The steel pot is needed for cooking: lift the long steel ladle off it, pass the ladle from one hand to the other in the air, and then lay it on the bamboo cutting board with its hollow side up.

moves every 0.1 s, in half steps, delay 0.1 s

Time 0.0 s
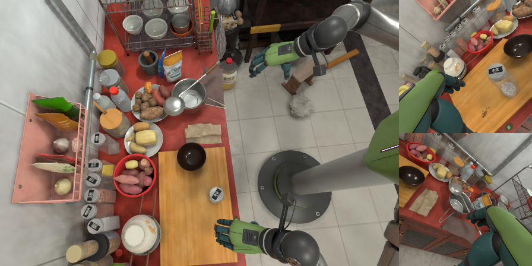C572 R553669356500600501401500513096t515488623i521606624m504606625r487607622l472604602e630659408 L522681236499600500599501486096t515512623i521394624m504394625r487393622l472396602e592672171

hold
R489508513t500506501i500494501m500494500r500494500l500496502
R470518530t500511501i500489501m500488500r500488500l500491504
R454530547499504502500t500511501i500488501m500488500r500488500
R443536559496506505500t500512500i500488500m500488500r500488500
R436542567495510509500t500512500i500489500m500488500r500488500l501495503
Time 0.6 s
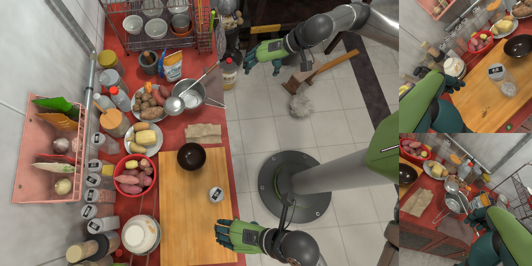C572 R546674363499600500401499515080t515499624i521593626m504594625r488594622l472596606e631660408 L522681236499600500599501486096t515512623i521394624m504394625r487393622l472396602e592672171

R434546568494514511500t500512500i500489500m500488500r500488500l501490503
R434550568493518514500t500506500i500498500m500498500r500494500l501490503
R433554565492522516500t501516499i500493500m500496500r500496500l500492501
R434554562492524518500t500502500i500498500e501526490
R435558560491526520500t500510499i500493499m500494499r500499500
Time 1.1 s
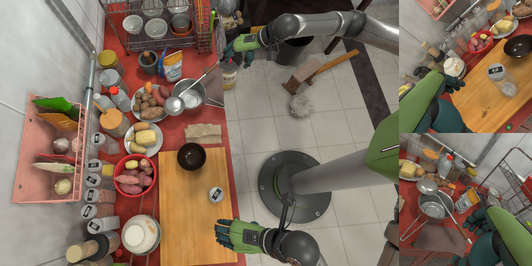C572 R527687382488599494405490530050t515517624i521581626m504583625r488582622l473584609e633668407 L522681236499600500599501486096t515512623i521394624m504394625r487393622l472396602e592672171

R438564555490528522500t499495500i500501500m500499500
R439566547490530522500i500501500
R445566536490530522500
R453566526491526520500
R462562517493520514500
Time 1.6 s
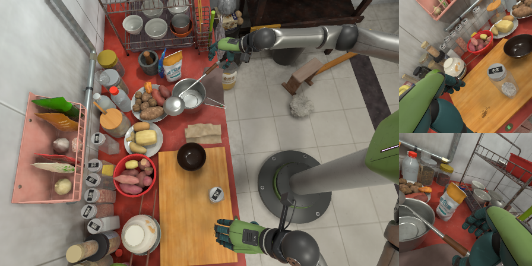C572 R511705395468594491419478555051t515514624i521580625m504581625r488581622l472583609e631677400 L522681236499600500599501486096t515512623i521394624m504394625r487393622l472396602e592672171

R468554506497512509500
R479536499498506506500
R492514497
hold
R500500500
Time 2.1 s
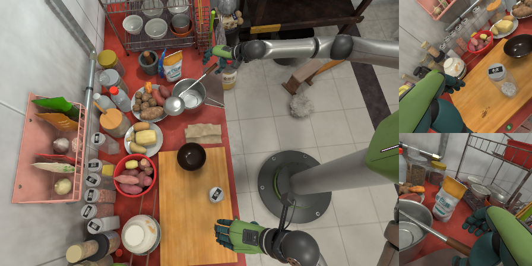C572 R505714397462592491425475561052t514514624i521580625m504581625r488581622l472583609e628682394 L522681236499600500599501486096t515512623i521394624m504394625r487393622l472396602e592672171

hold
R496510499
R491526495
R488542492e489504483
R486550491
R486548491502500501500
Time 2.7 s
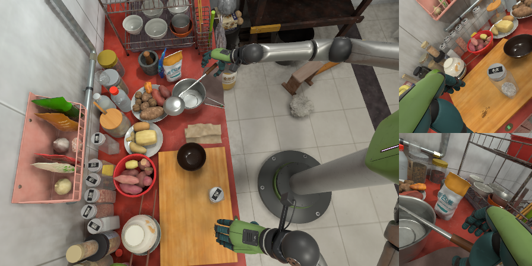C572 R504720396462592491425475561052t514514624i521580625m504581625r488581622l472583609e626683391 L522681236499600500599501486096t515512623i521394624m504394625r487393622l472396602e592672171

R489546490
R490538492
R494532494
R498520495
R499508497
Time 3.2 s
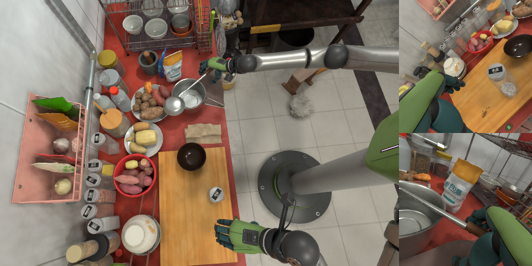C572 R501731393462592492425474561052t514514624i521580625m504581625r488581622l472583609e623685385 L522681236499600500599501486096t515512623i521394624m504394625r487393622l472396602e592672171

R500502500
hold
Ri500499500r500499500
Ri501492501m500492501r499491501l499487501
Ri502489499m499489499r498487498
Ri502486498m500487496r499486497l499487500
Ri501486497m501487495r500487496l500487499
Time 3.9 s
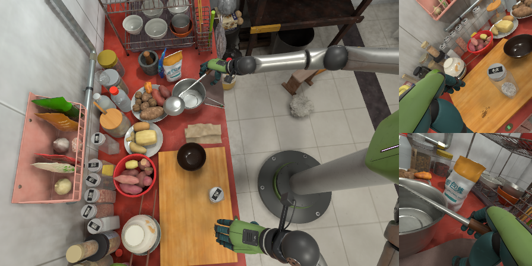C572 R501732393462592492425474561045t514514624i522573626m504574626r486573622l471573610e623686384 L522681236499600500599501486096t515512623i521394624m504394625r487393622l472396602e592672171

Ri499487496m501487495r501488495l502488498
Ri499487495m501488494r502488495l503489498
Ri498488494m500488493r502488494l504489497
Ri498488494m500489493r502489494l504490496
Ri498489493m500490492r501489493l504490495
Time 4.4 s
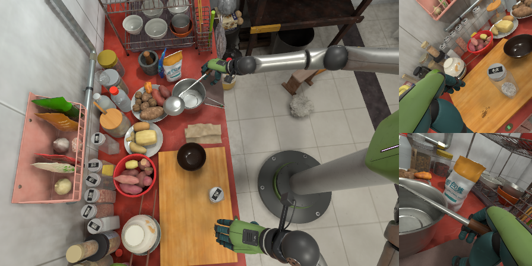C572 R501732393462592492425474561024t515514624i522552619m505554616r488553614l474555608e623686384 L522681236499600500599501486096t515512623i521394624m504394625r487393622l472396602e592672171

Ri499489493m501490492r501490492l504490495
Ri499490492m500491491r501491492l504491494
Ri500491492m500492491r501491491l504491494
Ri499494493m500492490r501492491l504492493
Ri499496494m500493490r501493491l504492493
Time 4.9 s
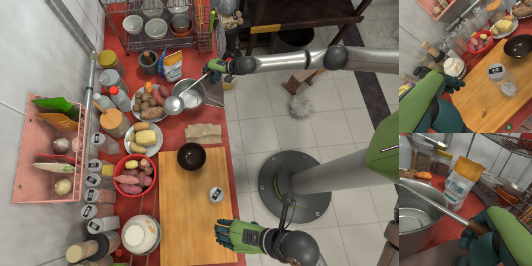C572 R501732393462592492425474561008t515514624i520535607m505538603r490537601l479540599e623686384 L522681236499600500599501486096t515512623i521394624m504394625r487393622l472396602e592672171

Ri499498495m500494490r501493490l504493492
Ri500498496m500494490r501494490l504494492
Ri500499496m500496490r501495490l504496494
Ri500499496m500498492r501496491l503498495
Ri500499496m500500494r500498492l503499496
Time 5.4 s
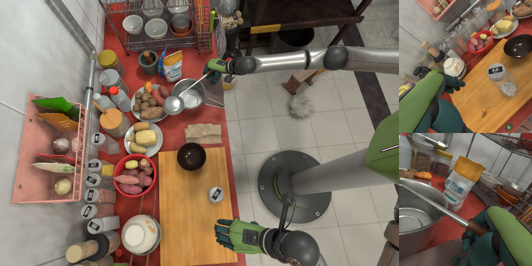C572 R501732393462592492425474561001t515513624i519530599m505528587r492526586l482528588e623686384 L522681236499600500599501486096t515512623i521394624m504394625r487393622l472396602e592672171

Ri500500496m500501495r500499494l502500496
Ri500500496m500501496r500500495l502500497
Ri500500496m500502496r500500495l502501497
Ri500500496m500502496r500501496l503501496
Ri500500496m500502496r499501496
Ri500500496m500502496r499501496l502501496
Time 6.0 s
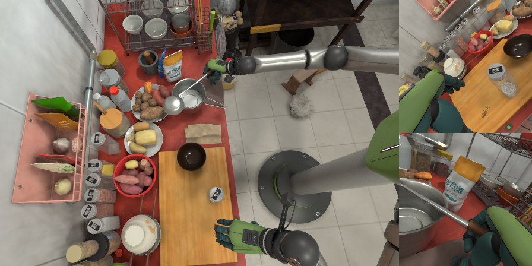C572 R501732393462592492425474561002t515514624i519530590m505530576r492525576l482527579e623686384 L522681236499600500599501486096t515512623i521394624m504394625r487393622l472396602e592672171

Ri500500496m500502496r499501496l502501496
Ri500500496m500502497r500502496l502501496
Ri500501496m500502497r500502497l502501496
Ri500501496m500503497r499502497l502501496
Ri500501496m500503497r499502497l502501496
Ri500501496m500503497r499502497l501501496
Ri500501496m500503497r499502497l501501496
Ri500501496m501503497r499503497l501501496
Ri500501496m501503497r499503497l501501496
Ri501501496m501503497r500503498l501501496
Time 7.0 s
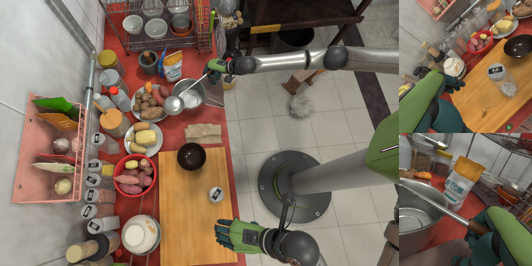C572 R501732393461592492425474561007t515514624i519532577m506538566r491532564l481529567e623686384 L522681236499600500599501486096t515512623i521394624m504394625r487393622l472396602e592672171

Ri501501496m500503497r500503498l501502496
R501484498i501501496r499503498l502502496 L498482506504500499500t500495501i500505501m500506500r500506500l500504502
R501458496i500501495m499503498r499503498 L495452513516500497500t500489501i500511501m500511500r500511500l500508504
R501436490492498504500m498504499r499503498l501502496 L490440522525500496500t500489501i500512501m500512500r500512500
R504424482482494510500i499501496m498504500e518490534 L488446528532500494500t500487500i500512500m500512500r500512500l500505502
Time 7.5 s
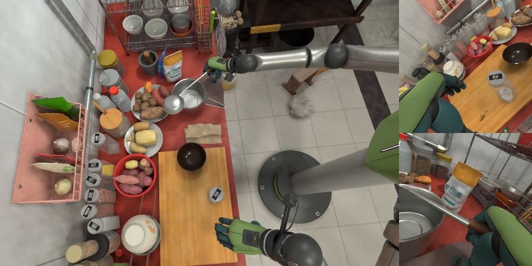C572 R501726392461592492425474561009t515514624i520535571m506540563r490536560l481531562e623685386 L521674239501600508599500486086t515504624i521403626m504402625r487402622l472401605e590670171

R505428479473490516500i498502496m499505501e524494536 L488458530536500494500t500488500i500511500m500512500r500512500l501506503
R505440479470488519500 L488468528537500492500t500488500i500511500m500512500r500512500l501510503
R507448475468488519500 L488472530539500492500t500488500i500511500m500512500r500512500l500514502
R507452475468490519500 L487474531538500494500t500499500i500500499m500501500r500506500l500510501
R507454473470490519500 L488476534536500494500t500491499i500504499m500502499r500505500l500507500
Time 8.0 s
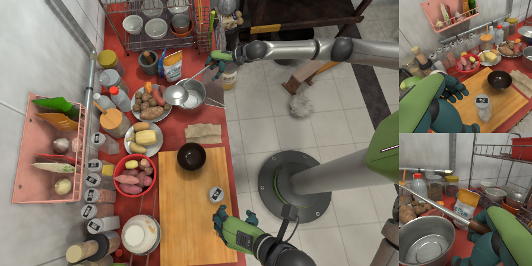C572 R502709385450579466424478560011t515514624i518537569m504540564r490538559l481533560e629685393 L518664248508591541599497485051t515486624i521421626m504420625r488420622l473417609e586671174

R507454468470488519500i503502497m502500499 L487478536537500492500t500501500i500503500m500503500r500502500l500502500
R506454464470488519500m503499498 L487478538539500492500t500497500i500505500r500504500l500504500e495512507
R508454460470490519500i503502497 L485478542538500494500t500497500i500504500m500504500
R508452458468490519500i502502496m502501498r500500499 L485480543538500494500t500491499i500504500m500501500
R507452456468488519500i500502496m500502499e509506503 L487480544538500494500t501478496i500510499m500505499
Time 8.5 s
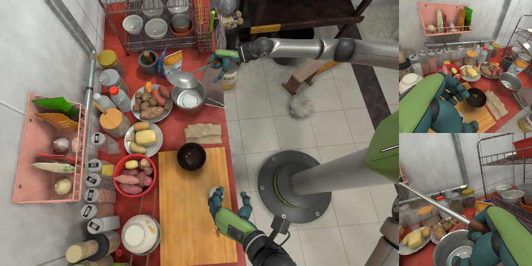C572 R503695374442556441422480559011t515514624i522540566m507539563r490538559l481533560e634688395 L515656260515571569599495483043t515482624i521425625m504424625r488425622l472423609e584674176

R508454452470490519500i499502496m498503501e506506500 L486482546536498494500t500499500i500500501m500501500
R508452448470490519500e505512493 L487484549536498494500t500506501m500501500
R508452441470488519500i498502499m497501503 L487482549538500494500
R508450439470488519500i498502499m498501504 L487484549539500492500i500499500
R510450436471490517500i498503499 L487486550537500492500
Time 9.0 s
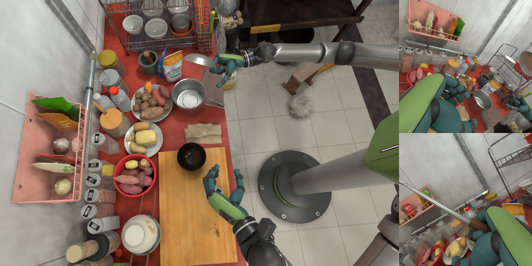C572 R505681359441526423419482556012t515514624i520542564m505540564r490537558l481533559e635691393 L512650274519541589598494481039t515479624i521426626m504426625r488425622l472423609e581680181

R510446429471490517500i499503498m500502502 L488484553536500494500
R509446425473490518500i500502497m501502499 L490484554536498494500
R509444419476490515500i502502497m503501496 L489486556539498492500
R510444417482492510500 L490488554539500492500
R513444415487496508500i501500500m500499498r500500501 L492488554536500494500
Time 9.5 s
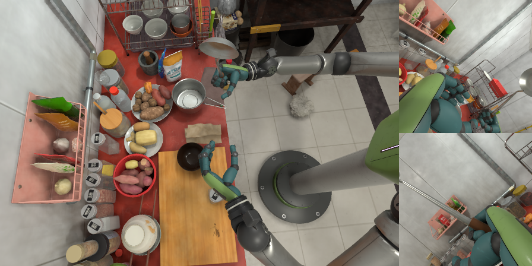C572 R507665338447497415417483553013t515513624i520542563m506540565r490537558l481533559e632695385 L509644289521506597598493479039t515480624i521426626m504426625r488425622l472423609e578689191

R512448424492498506500i500499501m499500499 L492488559536498494500
R508456435495498502500i500499501m498500499e484518431 L492486565539498492500
R505470455i499500500m498501499e489506460 L494482576536500494500
R503488480i499501499m499502499e496502486 L497476586530500493500
Ri499502498 L500474585521500495500
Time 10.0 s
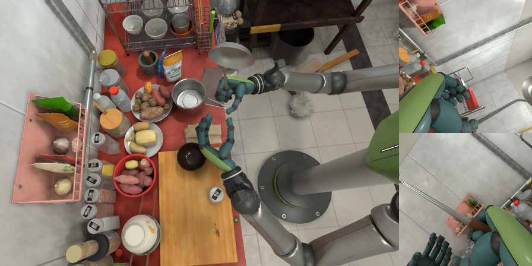C572 R509653321449490415416483552012t515514624i520541565m504539564r491537559l481533559e628702366 L508638308521471594597494476039t515480624i521426626m504426625r488425622l472423609e575702210

L505476572511500498500
R500498500 L505484546
Ri501500500m502500501 L502492520
Ri502501499m502501501
Rm503501502
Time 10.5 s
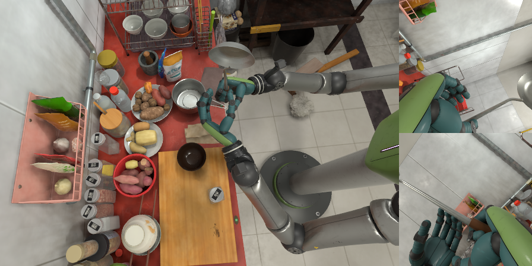C572 R509653321449490415416483552012t515514624i520541564m505540564r491537559l481533559e627702366 L509633321520464591597494476039t515480624i521426626m504426625r488425622l472423609e570705225

Ri501502498m502502501
Ri500502498m500502500 L503494510t500495500i500506499m500504500r500505500l500505500
Ri499502498m498502499 L510484527497500501500
L513478536495500502500i500506500m500504500r500505500l500505500
L511478536495500502500t500496500i500504500m500504500r500505500l500505500
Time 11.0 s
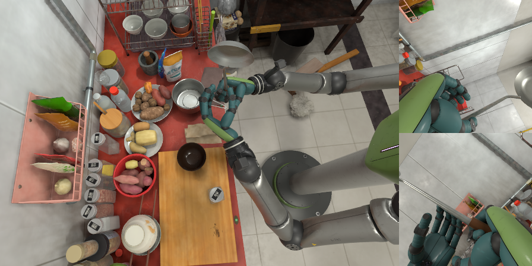C572 R509653321449490415416483552013t515513624i521542563m506541565r491537559l481533559e627702366 L510631325521465591597494476031t515476624i521431625m504429625r488430622l472427609e569705228

L508484524i500504500m500504500r500505500l500505500
L504492512t500497500i500505500m500504500r500505500l500505500
Lt500496500i500504500m500504500r500505500l500505500
Li500504500m500504500r500505500l500505500
Lt500496500i500505500m500504500r500505500l500505500
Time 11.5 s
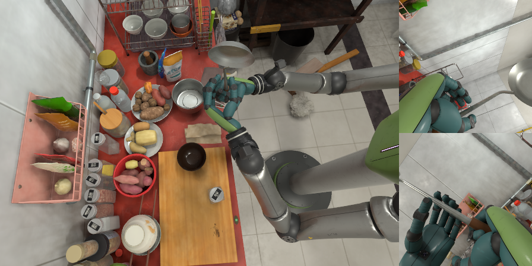C572 R509653321449490415416483552013t515514624i521542563m506541565r491537559l481533559e627702366 L512628329521467592597495476020t515471624i521438625m504435625r488437622l472435609e567704233

Lt500496500m500504500r500505500l500505500
Lt499496500i500505500m500504500r500505500l500505500
Lt499496500i500505500m500504500r500505500l500505500
Lt500496500i500505500m500505500r500505500l501505500
Lt500501500i500505500m500505500r500505500l501505500
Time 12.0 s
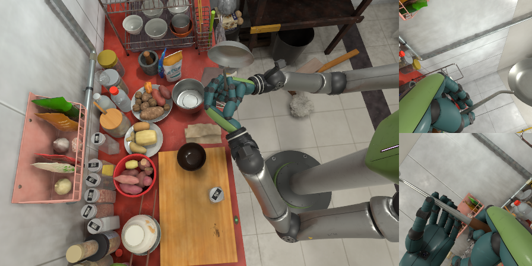C572 R509653321449490415416483552013t515514624i521542563m506541565r491537559l481533559e627702366 L512628329521467592597495476008t515466625i521445626m504441625r488445622l472443609e567704233

Lt500501500i500504500m500505500
Li500500499m500505500r500501499l500502500
Ri500500501m500500499 Lt500496499i500502499m500499500r500501499l500502500
Ri500499501m500499498 Lt501489497i500505498m500500499r500502499l500503500
Lt501484495i499508497m500501498r500502499
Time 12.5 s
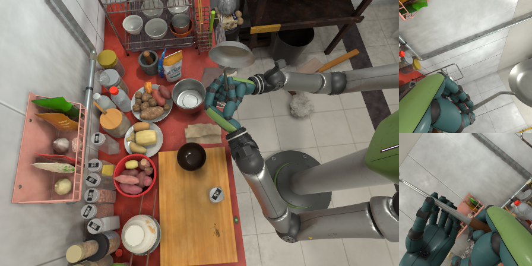C572 R509653321449490415416483552013t515513624i521542564m506540564r491537559l481533559e627702366 L512629329521467592597495476005t515467625i521447625m504446625r487448622l473448609e567704233

Ri499500499m499500497 Lt502481494i499510496m500503498r501503499
Ri499501498m499501498 Li499510496
Ri499502497m499502499 Lt502483494
Li499511496
hold
Ri501500500m501501503 L500500500
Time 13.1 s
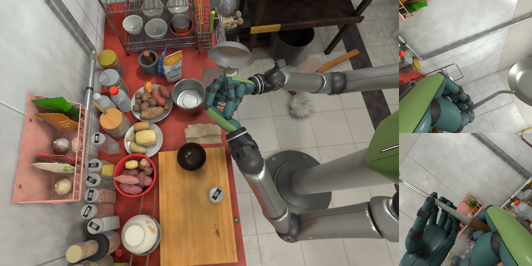C572 R509653321449490415416483552012t515514624i520542563m505540562r491537559l481533559e627702366 L512629329521467592597495476002t515465624i522448626m504447624r488448622l473450609e567704233

Rm501501501l501500500
Ri499500500m500500499l500500499
Rt500499500i499501500m499501499l499500500
Rt500498500r500501501l499501501
Rt500497500i500502500m500502501
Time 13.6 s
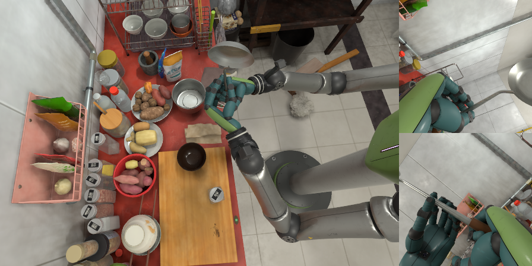C572 R509653321449490415416483552012t515513624i520541565m505539563r491537559l480532559e627702366 L512629329521467592597495476002t515465624i522448626m504447624r488448622l473450609e567704233

Rt500496500i500501503m500501504r499501504l500501504
Rt500488501i501506537m500514541r498513542l498511535
Rt500487500i503533557m500541557r497538558l494543548
Ri500543550m499544548r497547549l492547540
Rt500497499i500540522m499530520r499532520l496541514
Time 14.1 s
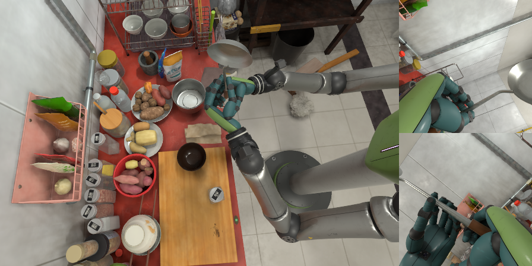C572 R509653321449490415416483552045t514500625i521558615m505562614r488558611l473557606e627702366 L512629329521467592597495476002t515464624i522447626m504447624r488448622l473450609e567704233

Rt501501500i500517504m500514505r500515503l499522500
Rt500503500i500508501m500508502r500510502l501511498
R505504515t500503500i500505500m500507501r500510502l501506498e507498522
R516508539t500503500i500504500m500505501l501503499e518492557
R526512564l500502499e533488581 L495500485
